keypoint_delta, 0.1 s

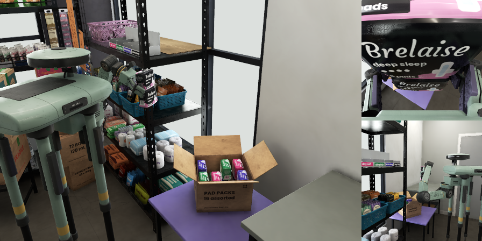R -174 443 1401, 79 46 -40, -45 0 -89, 86. Base. Camera 1641, -1 40 92, 100 2 0

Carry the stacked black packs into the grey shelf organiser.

R471471527496501527525501525 B500500500
